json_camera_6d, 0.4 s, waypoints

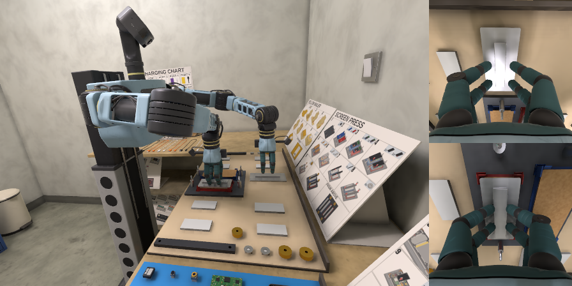R 2 142 765, 9 95 29, 19 -30 93, 17, tips 19 -17 131, 19 17 131, -19 17 131, -19 -17 131. L 220 103 814, 9 95 29, -19 30 -93, 28, tips 19 22 131, 19 -22 131, -19 -22 131, -19 22 131. Base. Camera 410, -9 -95 -29
{"right": {"position": [0.002, 0.142, 0.765], "rotation": [-0.978, 0.023, 0.209, 0.192, -0.305, 0.933], "gripper": 0.017, "thumb": [0.019, -0.017, 0.131], "index": [0.019, 0.017, 0.131], "middle": [-0.019, 0.017, 0.131], "ring": [-0.019, -0.017, 0.131]}, "left": {"position": [0.220, 0.103, 0.814], "rotation": [0.977, -0.028, -0.211, -0.192, 0.305, -0.933], "gripper": 0.028, "thumb": [0.019, 0.022, 0.131], "index": [0.019, -0.022, 0.131], "middle": [-0.019, -0.022, 0.131], "ring": [-0.019, 0.022, 0.131]}, "base": [0.000, 0.000, 0.000]}

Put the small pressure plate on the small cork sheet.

{"right": {"position": [0.000, 0.131, 0.758], "rotation": [-0.978, 0.023, 0.209, 0.192, -0.304, 0.933], "gripper": 0.024, "thumb": [0.019, -0.021, 0.131], "index": [0.019, 0.021, 0.131], "middle": [-0.019, 0.021, 0.131], "ring": [-0.019, -0.021, 0.131]}, "left": {"position": [0.222, 0.121, 0.821], "rotation": [0.977, -0.028, -0.210, -0.192, 0.305, -0.933], "gripper": 0.028, "thumb": [0.019, 0.022, 0.131], "index": [0.019, -0.022, 0.131], "middle": [-0.019, -0.022, 0.132], "ring": [-0.019, 0.023, 0.131]}, "base": [0.000, 0.000, 0.000]}
